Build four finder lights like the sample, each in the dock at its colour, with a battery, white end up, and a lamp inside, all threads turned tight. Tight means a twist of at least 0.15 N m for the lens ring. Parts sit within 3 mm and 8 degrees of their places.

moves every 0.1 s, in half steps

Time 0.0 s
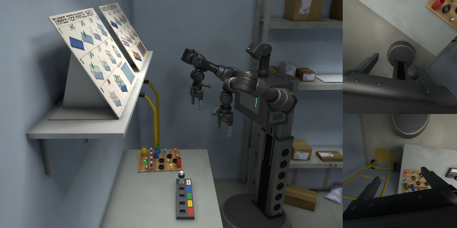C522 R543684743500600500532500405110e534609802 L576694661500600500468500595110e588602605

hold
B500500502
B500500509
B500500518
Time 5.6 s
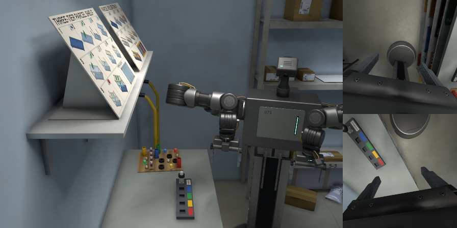C522 R557684557500600500595500468110e505609583 L641694534500600500405500532110e696602511

L498500502 B500500429
R500500502 B500500423
R498500502 B500500420
B500500419
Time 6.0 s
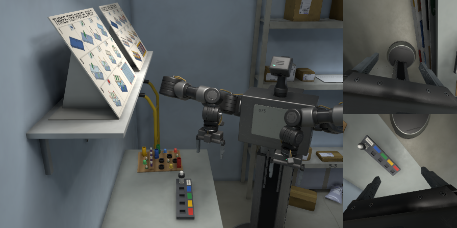C522 R543684576500600500586500449110e497609615 L622694537500600500413500550110e667602502

B500500419
B500500420
B500500421
B500500424
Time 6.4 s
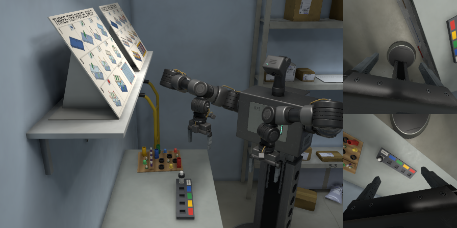C522 R532684605500600500570500428110e498609651 L598694546500600500430500571110e636602500

B500500429
B500500436
B500500443
B500500451
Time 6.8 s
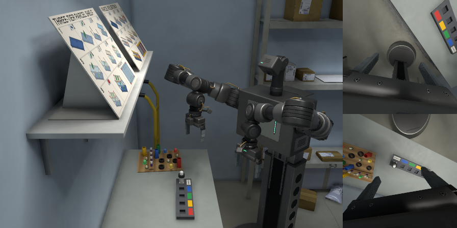C522 R529684626500600500555500417110e504609679 L583694556500600500444500583110e610602504

B500500460
R501500496 L502500498 B500500470
B500500480
B500500490
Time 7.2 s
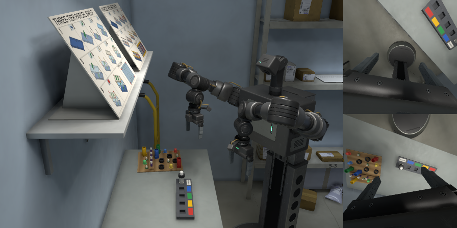C522 R529684635500600500549500413110e509609691 L577694561500600500451500587110e598602508

L503500496
hold
hold
hold
R500500500
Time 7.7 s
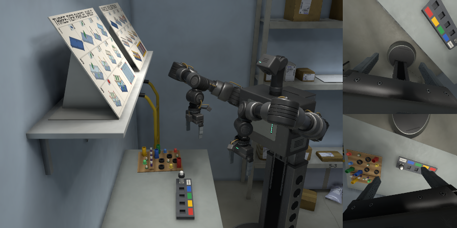C522 R529684635500600500548500412110e510609692 L577694561500600500451500587110e598602508

hold
hold
R496512509500510500460e502498511
R492524521500520500460e507496520
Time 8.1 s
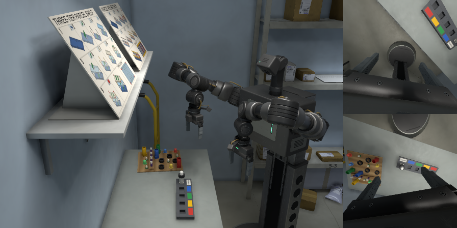C522 R529685635500600500546500411110e510609693 L577694561500600500451500587110e598602508

R486538532500530500460e506498532
R483548540500536500460e508500536
R480554541500542500462e507500538
R480554543500542500500e507504538
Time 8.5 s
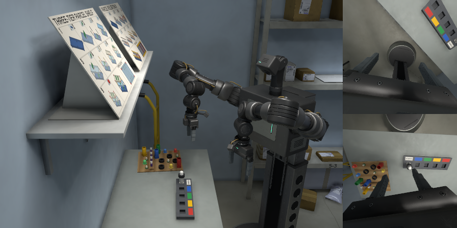C522 R525695644500600500521500402057e511608699 L577694561500600500451500587110e598602508

R480554543500542500500e501520537
R480554543500542500500e497534538
R480554543500544500500e497540540
R480554543500542502500
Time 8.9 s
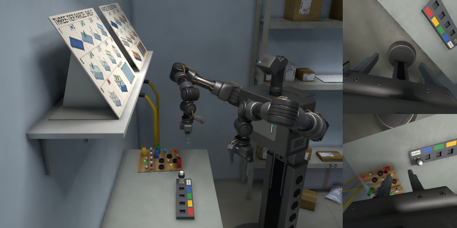C522 R521706652500600500491500400044e511614707 L577694561500600500451500587110e598602508

R480554541500542502500
R482554541500542500500
R480554541500542500500
R480556543500542500500
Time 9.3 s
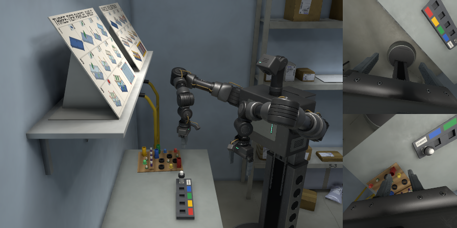C522 R517717660500600500463500407044e511623715 L577694561500600500451500587110e598602508

R480556543500542502500
R480556543500542502500
R480554541500542500500
R482556541500544500500
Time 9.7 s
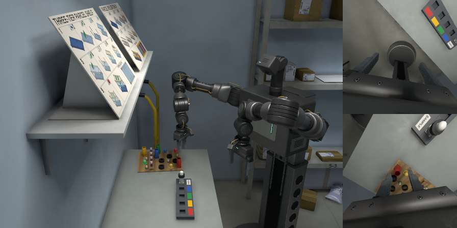C522 R513728669500600500438500422044e513632722 L577694561500600500451500587110e598602508

R483556538500542500500
R483558538500540500500
R487550528500532502500
R492540521500522502500
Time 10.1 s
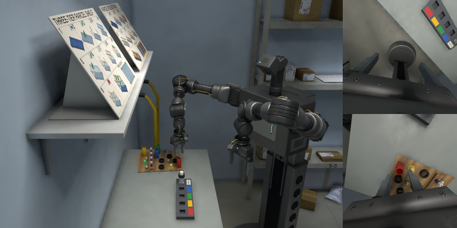C522 R511739675500600500420500439044e515639728 L577694561500600500451500587110e598602508

R496522509500512502500
R497508504500504500500
hold
R500498498
hold
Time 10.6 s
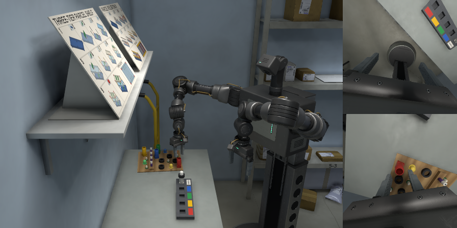C522 R510741676500600500418500442044e515641728 L577694561500600500451500587110e598602508

R502504498500506500500
R502512498500520500500
R502520500500530500500
R500522500500536500500
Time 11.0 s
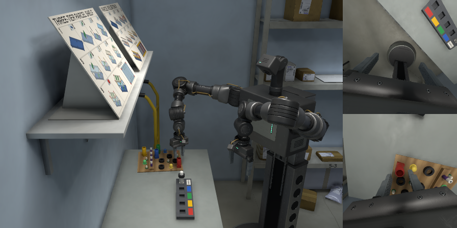C522 R510743676500600500411500454044e515642728 L577694561500600500451500587110e598602508

R500528500500532500500
R500532500500524500500
R502536500500512500500
R500534500
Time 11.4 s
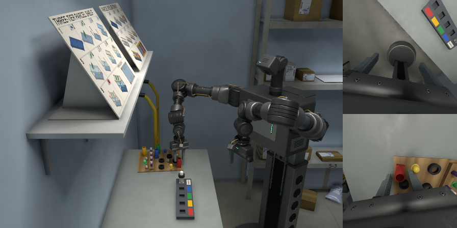C522 R510750676500600500406500467044e514646727 L577694561500600500451500587110e598602508

R500524500
hold
R500502500
hold
hold
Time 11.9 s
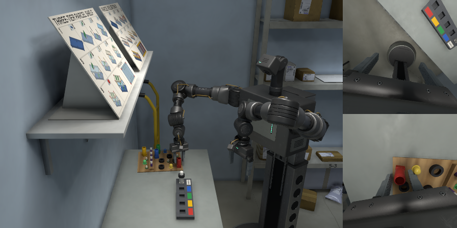C522 R510752676500600500406500467044e514648726 L577694561500600500451500587110e598602508

R500500500500500500479
hold
hold
hold
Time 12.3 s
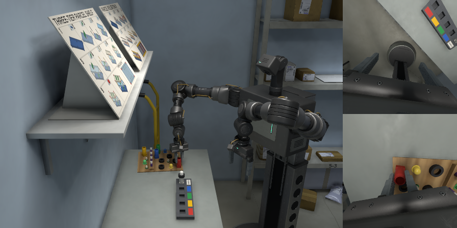C522 R510752676500600500406500467027e514648726 L577694561500600500451500587110e598602508

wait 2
R500492500
R500478500
R501458496
R501438492
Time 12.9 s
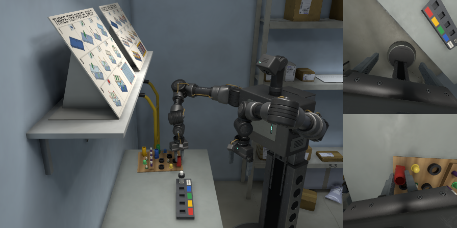C522 R510748676500600500406500467027e514646727 L577694561500600500451500587110e598602508

R501428472
R500426443
R501432419
R500438402
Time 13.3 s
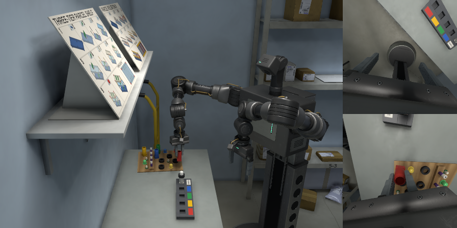C522 R510734667500600500406500467027e511639721 L577694561500600500451500587110e598602508

R501448396
R501458394e468464395
R501472394e475470394
R500486388
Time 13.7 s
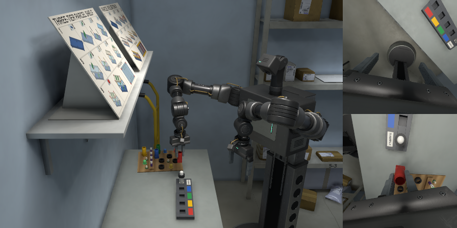C522 R510726646500600500406500467027e505631700 L577694561500600500451500587110e598602508

R499496384
R500496380
R499498382
R500496380
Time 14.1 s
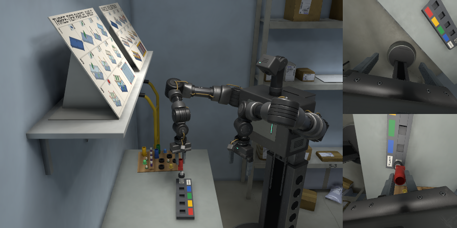C522 R510725623500600501406501467027e503631677 L577694561500600500451500587110e598602508

R499496382
R501496382
R501498384e524498391
R499498382500498502500
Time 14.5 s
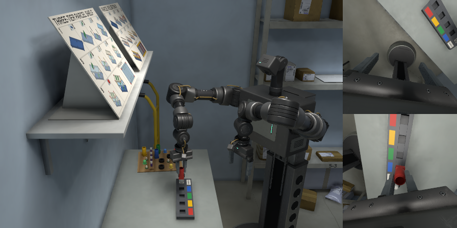C522 R510724602501600500406501467027e506632655 L577694561500600500451500587110e598602508

R499498382
R501498382
R501500386
R499506394
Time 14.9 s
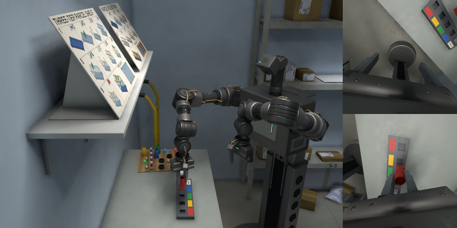C522 R510724576500600501406500466027e515633632 L577694561500600500451500587110e598602508

R499512414
R498516443
R499516471
R498510491
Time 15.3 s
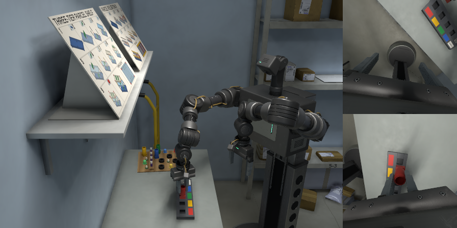C522 R510727563500600501406500466027e524637619 L577694561500600500451500587110e598602508

hold
hold
hold
R502512498
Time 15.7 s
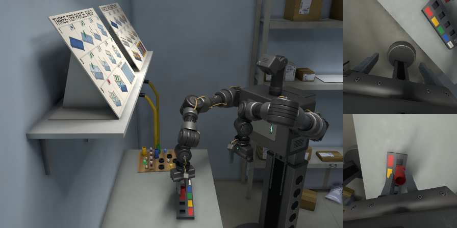C522 R510727563500600500406500466027e524637619 L577694561500600500451500587110e598602508

R504530499
R502556500
R500574500
R500576500
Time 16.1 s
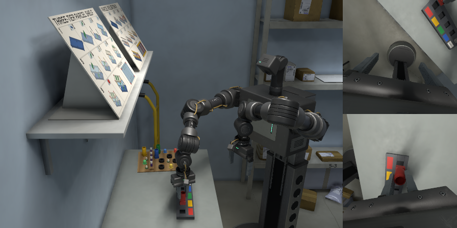C522 R510735563500600501406500466027e525644617 L577694561500600500451500587110e598602508

R500566500
R500550502
R502536500
R500528500
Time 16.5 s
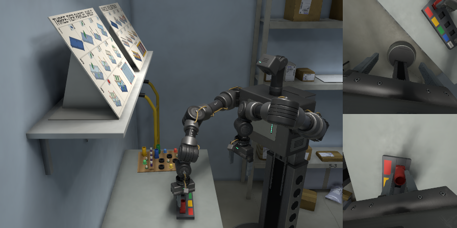C522 R510748563500600500406500466027e527652616 L577694561500600500451500587110e598602508

R500522500
R500516500
hold
hold
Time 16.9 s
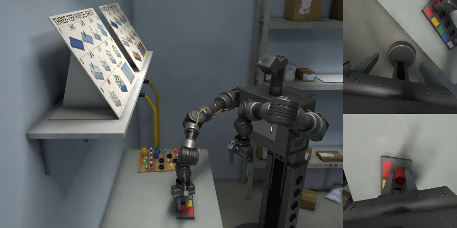C522 R510751563500600501406500466027e527654615 L577694561500600500451500587110e598602508

hold
R500498500500500500517
hold
hold
hold
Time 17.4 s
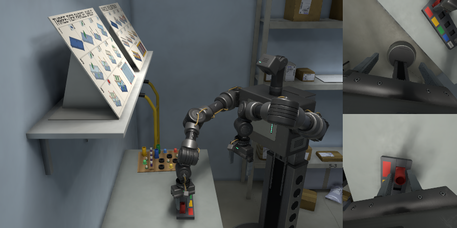C522 R510751563500600501406500466044e527654615 L577694561500600500451500587110e598602508

hold
R500500500
R500492500
R500478500
R499458504498502500500
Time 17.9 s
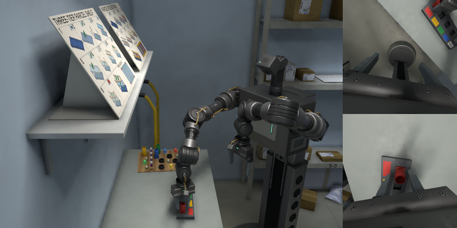C522 R510749563500600501406500466044e527653616 L577694561500600500451500587110e598602508

R496444513500506500500
R487444538500514500500
R476458567500524500500
R462476595500532498500
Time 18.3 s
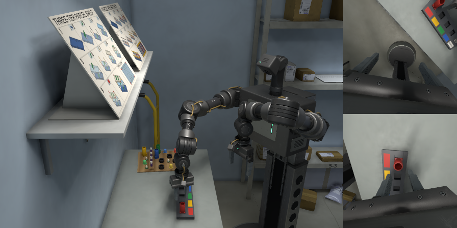C522 R509740567499600500404499472044e519645624 L577694561500600500451500587110e598602508

R455488610500536498500
R454496618500538498500
R456500618500538500500
R456500616500538500500
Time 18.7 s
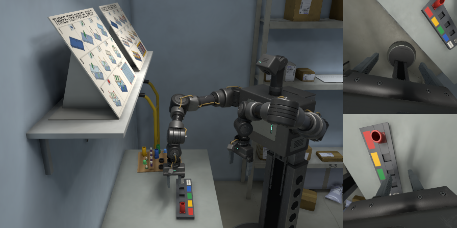C522 R499738591500600500400500500044e508644646 L577694561500600500451500587110e598602508

R456500618500538500500
R456500616500538500500
R456502618500538498500
R454502618502538498500
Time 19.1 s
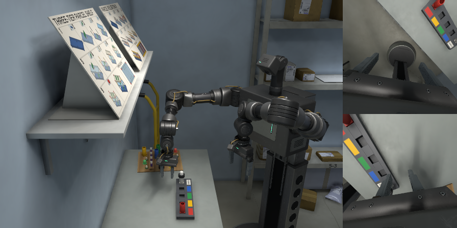C522 R490738614500600500403500526044e502644669 L577694561500600500451500587110e598602508

R454500618502538500500e494494601
R456500616500536500500e500492600
R456500616500538500500
R456500618500538500500
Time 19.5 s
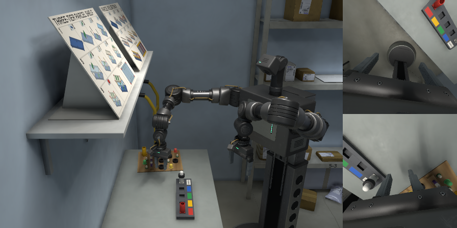C522 R481738638500600500413500550044e502643689 L577694561500600500451500587110e598602508

R454500616500538500500
R454500616500538500500
R454500616502538500500
R456500616502536500500
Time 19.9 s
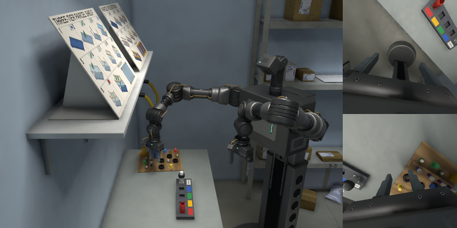C522 R472738661500600500429500571044e505644705 L577694561500600500451500587110e598602508

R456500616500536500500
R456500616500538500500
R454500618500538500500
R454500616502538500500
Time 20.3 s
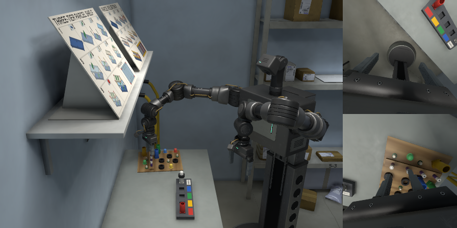C522 R463738684501600500449501586044e509645716 L577694561500600500451500587110e598602508

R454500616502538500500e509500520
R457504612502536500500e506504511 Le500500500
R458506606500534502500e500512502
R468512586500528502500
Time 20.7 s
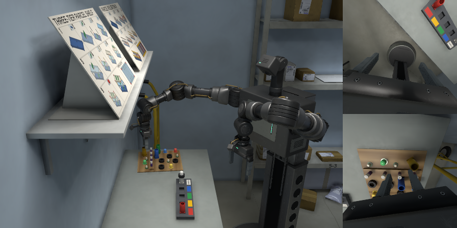C522 R455739706501600500472501596044e510646718 L577694561500600500451500587110e598602508

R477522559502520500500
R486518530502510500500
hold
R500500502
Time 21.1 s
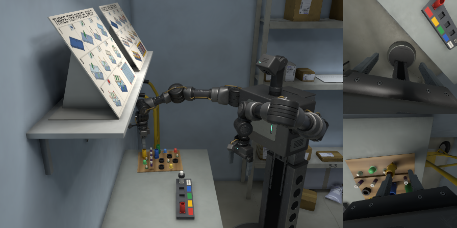C522 R452742714501600500481500598044e509650716 L577694561500600500451500587110e598602508

hold
hold
R503500484
R504500468
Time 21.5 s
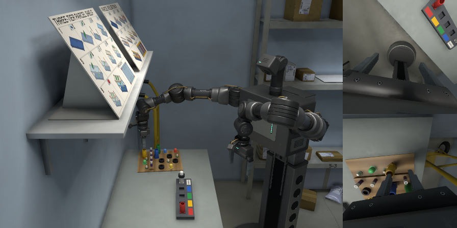C522 R452742714500600500481500598044e509650716 L577694561500600500451500587110e598602508

R506500458
R507498463
R505498474
hold
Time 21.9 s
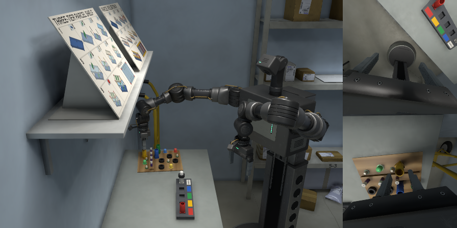C522 R453742706500600500481500598044e509649716 L577694561500600500451500587110e598602508

hold
hold
R502510500
R502522502
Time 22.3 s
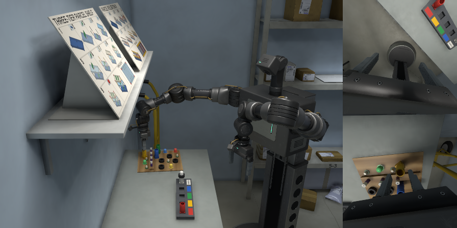C522 R453743706500600500481500598044e509649715 L577694561500600500451500587110e598602508

R502534502
R500542500
R500538500
R500528500
